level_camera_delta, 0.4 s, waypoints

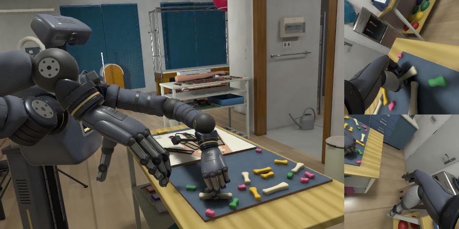R -88 213 459, 0 100 0, 99 0 -12, 96, tips 15 -12 123, 21 106 124, 4 106 125, -13 107 122, -28 104 102. L 98 436 764, 20 98 -2, 12 0 99, 5, tips 15 -31 124, 16 -58 125, 6 -44 73, -10 -40 65, -21 -39 59. Base. Camera 463, -2 23 97, 100 8 0

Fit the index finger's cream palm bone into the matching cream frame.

R500500500 L500481504500498501495t501486497i502511497m500500496r500500496l501500496 B500500500
